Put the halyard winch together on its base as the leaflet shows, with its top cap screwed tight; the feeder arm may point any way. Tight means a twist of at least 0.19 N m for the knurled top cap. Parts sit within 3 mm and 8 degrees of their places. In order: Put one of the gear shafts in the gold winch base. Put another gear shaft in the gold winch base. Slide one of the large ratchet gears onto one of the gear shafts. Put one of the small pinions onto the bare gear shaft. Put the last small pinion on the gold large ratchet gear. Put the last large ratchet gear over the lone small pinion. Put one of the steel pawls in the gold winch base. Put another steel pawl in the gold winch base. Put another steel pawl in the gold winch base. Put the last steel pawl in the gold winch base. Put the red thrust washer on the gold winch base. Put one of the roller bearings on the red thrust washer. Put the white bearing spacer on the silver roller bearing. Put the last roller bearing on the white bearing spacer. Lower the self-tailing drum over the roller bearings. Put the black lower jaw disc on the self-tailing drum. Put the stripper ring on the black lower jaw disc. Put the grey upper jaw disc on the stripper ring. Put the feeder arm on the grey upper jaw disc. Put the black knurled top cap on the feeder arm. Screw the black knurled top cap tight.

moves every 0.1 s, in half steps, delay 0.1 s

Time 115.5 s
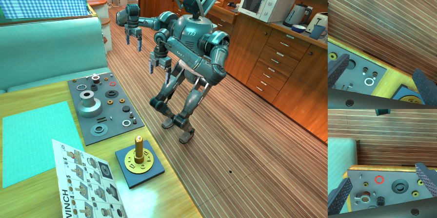C543 R461631530500600500571500429110e433609591 L504635455499600501570501429110e570612437

hold
R496500503501504498500 L505500496499502502500
R490500506502512496500e501486514 L510500490499504502500e518492492
R480502512506526494500e502470533 L520500479498508504500e536486488
R467502519507542490500e504468543 L532498470496512507500e557482488
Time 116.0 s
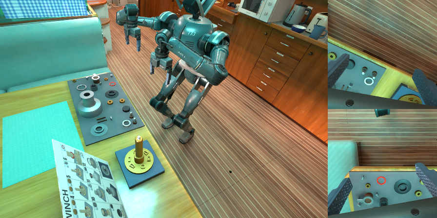C543 R460631531502600502566500425110e433608593 L506635453498600500569501427110e572612436

R460502524508552486500e507472549 L546500461494516511500e578480486
R454502525507558483500e508474552 L558500456493520512500e595476493
R452502526506560481500e509488550 L573498458493522512500e609486496
R452502526504560480500 L585498462492524514500e622502505
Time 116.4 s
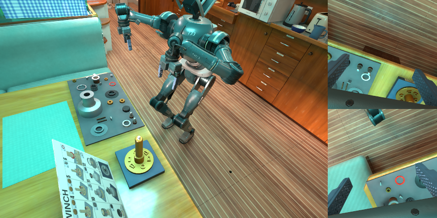C543 R451632536514599504532500405110e435601603 L517635444490599496559503419110e588607434

R453502527503560481500 L598500471492526514500
R453502527501560482500 L608498481492526514500
R452502526499560481500 L616498492492524514500
R452502526496560482500 L617498502493522512500
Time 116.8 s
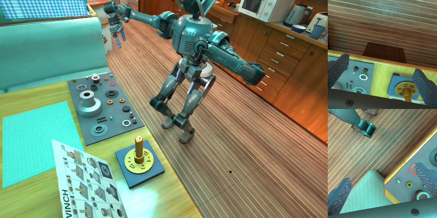C543 R440632541529596496486500401110e436603613 L539634439478597493542503409110e616609438

R452502526493560483500 L610500507494520511500
R452504526491560484500 L600498509494518511500
R450504525489560483500 L578498508496514507500
R450502525488560484500 L553498506498508504500
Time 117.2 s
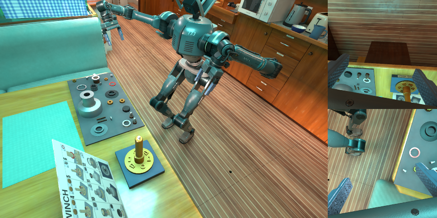C543 R430633547535590476444500417110e440606624 L561634441468594492528501404110e645609455

R451502523487558486500 L528500504499504502500
R455502523485554490500
R464502519488544493500
R475502512493530496500
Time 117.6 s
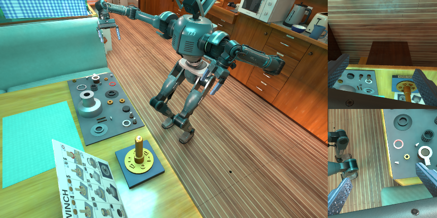C543 R420633552529584453415500448110e446609635 L566634442466594492525501403110e653608464

R486500504496516498500
R495500502
hold
hold
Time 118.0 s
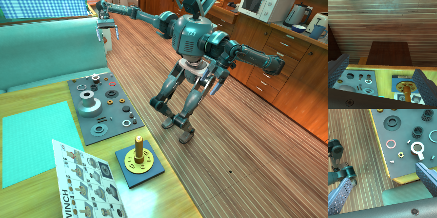C543 R417633553525582448410500457110e448609638 L566634442467594492525501403110e653608463

hold
B501501500
B502503499
B504506498
B506509498
B509512498
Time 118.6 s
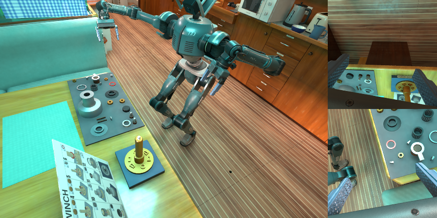C543 R418633552525582448410500457110e449609637 L566634440467594492525500403110e653608461

B511515497
B512518495
B514521495
B516524495
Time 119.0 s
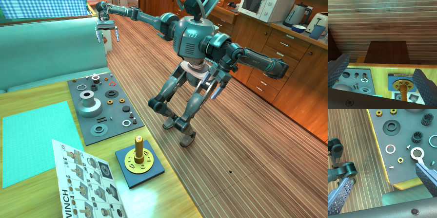C543 R419633546524582448409500458110e451609631 L566634432467594492524500403110e653608453

B518526494
B520528493
B521530493
B522532492
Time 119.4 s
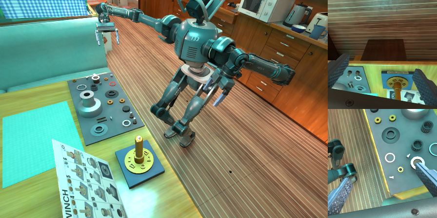C543 R421633535523582448409500460110e455609619 L567634419467594493522500403110e653608438

B523533492
B525535492
B526536492
B526537491
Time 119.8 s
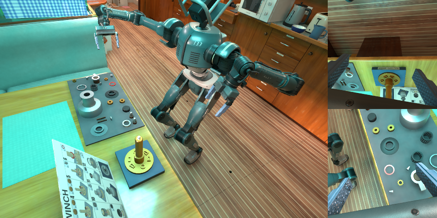C543 R423633521522582447408500462110e459609604 L566634402466594494520500402110e654608418

B526538490
B527539490
B528539491
B528540491
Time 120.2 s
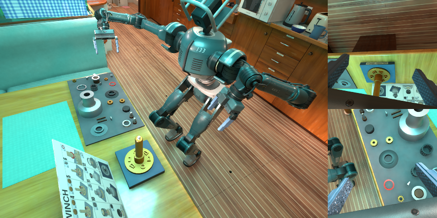C543 R426633505520582446407500464110e464609588 L565634382466594495517501401110e653608396

B528540491
B527539491
B527538491
B526537491
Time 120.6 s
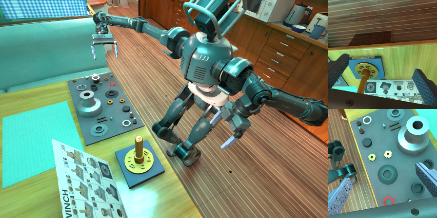C543 R428633488519582446406500467110e468609569 L564634361466594496515501401110e652608373

B525536491
B524535492
B524534492
B523532492
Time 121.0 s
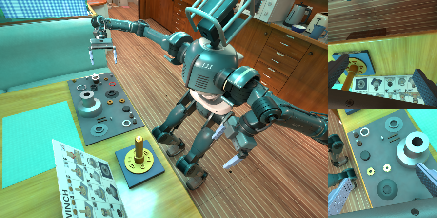C543 R429633472517582445405500469110e472609553 L562634342466594496512501401110e650608351

B521530493
B519528493
L502500501 B518526494
B517523494
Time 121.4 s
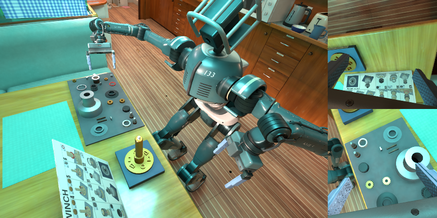C543 R430633459516582445404500472110e474609539 L560634326466594497510501400110e648608333

B515521495
B512518496
B510516497
B509513497
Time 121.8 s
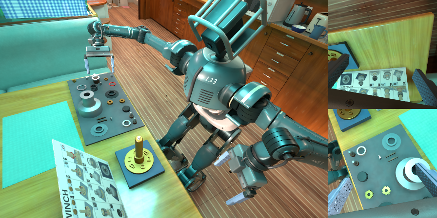C543 R430633450515582445404500473110e476609529 L558634314466594498508501400110e647608321

B507509497
B504506498
B502503499
hold
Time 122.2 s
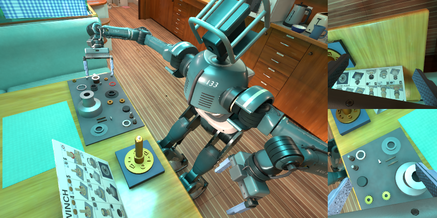C543 R430633446515582445403500474110e477609524 L557634309466594498507501400110e646608315

hold
hold
hold
hold
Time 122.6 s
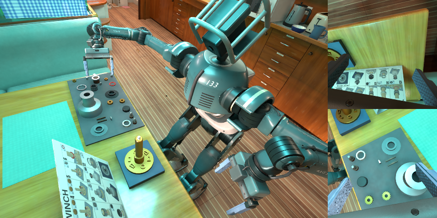C543 R431633446515582445403500474110e477609524 L557634309466594498507501400110e646608315

R514506496500498500460
R530516491500494500460
R552540485500490500460
R571564479500488500460
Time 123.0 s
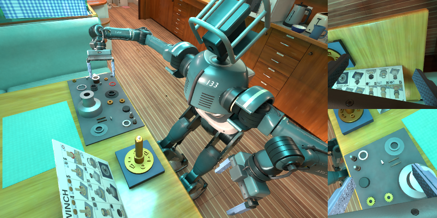C543 R435636444516582445404500471094e478610525 L557634309466594498507501400110e646608315

R582582474500486500460
R585590473500484500462
R584594475500484500500
R583594477500486500500
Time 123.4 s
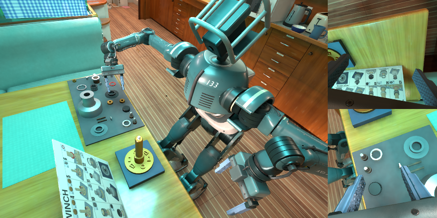C543 R453654439522582447408500461058e483611530 L557634309466594498507501400110e646608315

R576590478500486500500
R566584479500488500500
R546566486500492500500
R526542494500494500500
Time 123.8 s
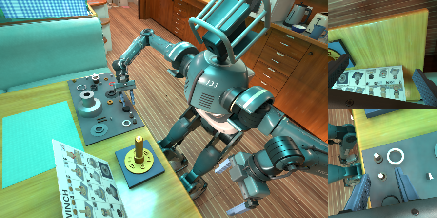C543 R468673434527582450412500452043e483612530 L557634309466594498507501400110e646608315

R511520497
hold
R500500500
hold
R500502500500500500482
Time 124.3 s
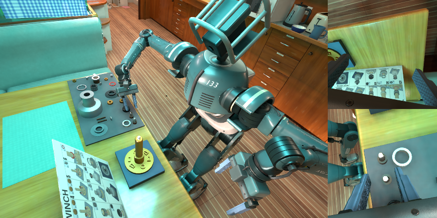C543 R471677434528582450413500451043e482612529 L557634309466594498507501400110e646608315

R498512499
R498524499
R498534499
R500538500
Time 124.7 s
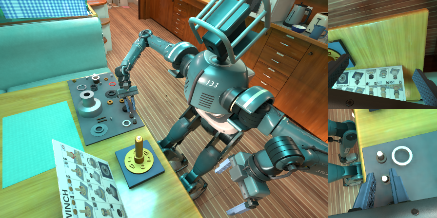C543 R470680434528582450413500451025e482613528 L557634309466594498507501400110e646608315

R500536500
R500528500
R500516500
R500504500500500500476
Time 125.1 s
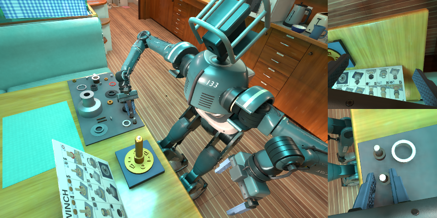C543 R471687434528582450413500451025e480614527 L557634309466594498507501400110e646608315

hold
hold
hold
hold
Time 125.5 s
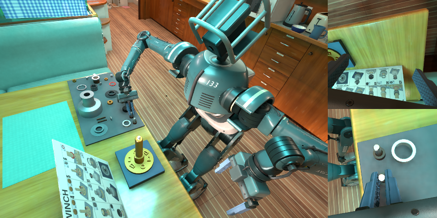C543 R470687433528582450413500451011e480614527 L557634309466594498507501400110e646608315

hold
R500484500
R500462500
R500434500
R501412498
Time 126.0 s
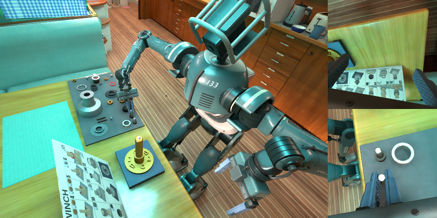C543 R470682434528582450413500451011e481614528 L557634309466594498507501400110e646608315

R501402498
R501406498499500497500
R500426500
R500452500
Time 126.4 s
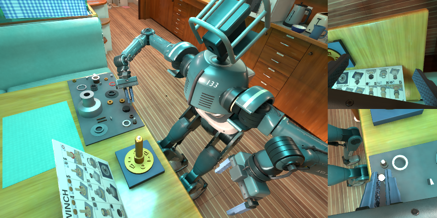C543 R470662433528582450413500451011e484611530 L557634309466594498507501400110e646608315

R500476500
hold
hold
hold
B499500504
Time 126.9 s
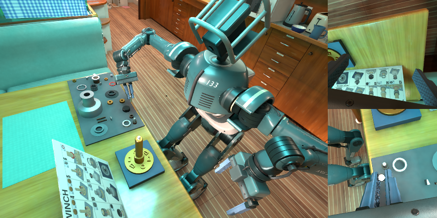C543 R470657434529582450413500451011e484611530 L557634309466594498507501400110e646608315

B498500516
B497501534
B495501550
B494501560
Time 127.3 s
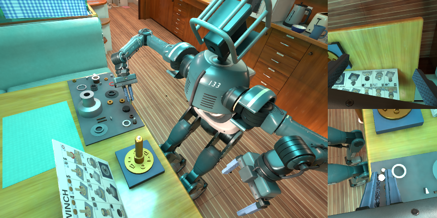C543 R471657427532582452417500445011e480611526 L566634309466594496514500401110e652608319

B493501564
R500500500 B493502564
B494502558
B495501546
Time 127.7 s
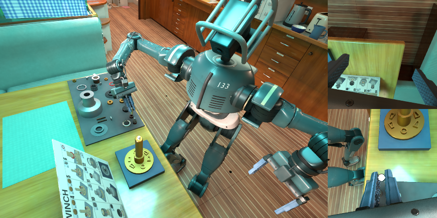C543 R476657409541582459429500430011e466611508 L592634311467594489533501406110e674608337

B497500531
B499500514
hold
hold
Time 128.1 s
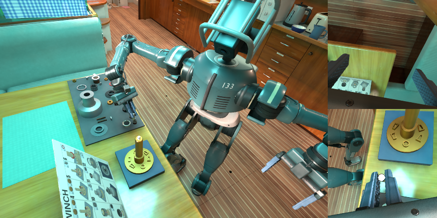C543 R479657402544582462434500425011e459611498 L602634313468594487540501408110e684608348

hold
hold
hold
R500484496
R502470488500502500500
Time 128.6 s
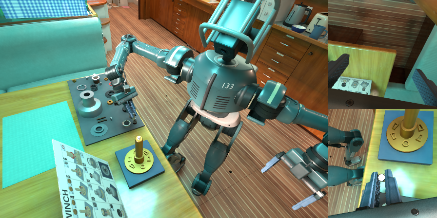C543 R479657402544582462434500425011e459611498 L601634313468594487540501408110e683608348

R507474454500508500500
R511490417500514500500
R513524398500518500500
R513554398499518502500
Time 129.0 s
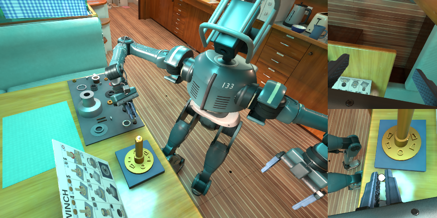C543 R480653392541582460430501428011e454612489 L602634313468594487540500408110e683608348

R514574412499516502500
R513578430499512502500
R511566456
R505546478500504500500
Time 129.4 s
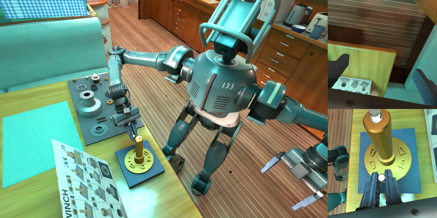C543 R483666373536582456423500437011e448618471 L601634313468594487540500408110e683608348

R502524492
hold
hold
hold
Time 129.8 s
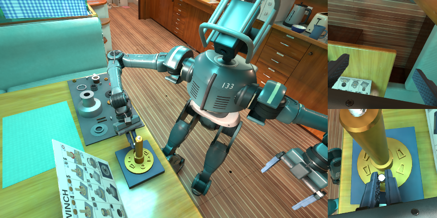C543 R484673370536582455422500438011e447621468 L601634313468594487540501408110e683608348

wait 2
R502504501
R502508501
R502510501
R502512501
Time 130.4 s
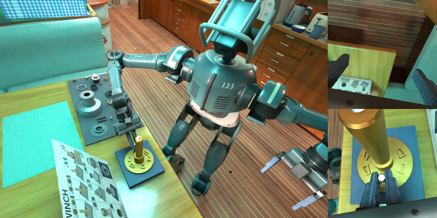C543 R484674370536582455422500438011e447621468 L602634313468594487540501408110e683608348

R504512502e499496502
R504510502
R502510501
R500512500
